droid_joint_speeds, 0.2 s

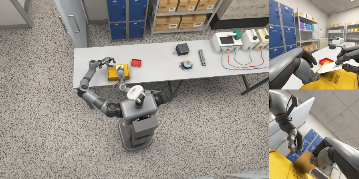R joints 23 10 -59 100 -71 -81 78, 545 31 1057, 84 -22 -50, 50 -8 86, 0, tips 17 40 123, 24 53 125, 6 53 124, -13 42 57. L joints 80 60 -105 76 12 47 110, 626 80 1040, -28 -64 -72, -68 66 -31, 26, tips 17 -25 124, 25 -68 124, 6 -68 124, -13 -40 67. Torso joints 688. Base. Camera -316 195 2639, 35 -14 -93, -30 -95 3

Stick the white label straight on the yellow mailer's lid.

[-0.12, 0.03, -0.12, -0.05, -0.13, -0.05, 0.16, 1.00, 0.000, 0.000, 0.000, 0.000, 0.000, 0.000, 0.000, 0.000, 0.000, 0.000, 0.000, 0.000, 0.03, -0.22, 0.00, -0.14, -0.01, 0.02, 0.03, 0.73, 0.000, 0.000, 0.000, 0.000, 0.000, 0.000, 0.000, 0.000, 0.000, 0.000, 0.000, 0.000, 0.000, 0.000, 0.000, 0.00]
